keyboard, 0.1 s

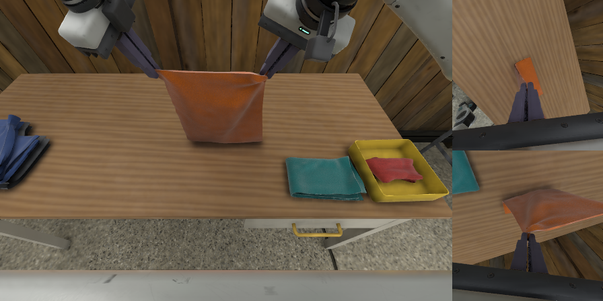R 93 248 396, -19 86 48, -91 -34 25, 4. L -164 248 396, 19 91 36, 30 -40 87, 3. Base. Head 0 55. Camera 1351, 0 81 58, 100 0 0

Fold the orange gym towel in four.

R> f6 s9 k1 x2 L> f7 s9 k1 x1
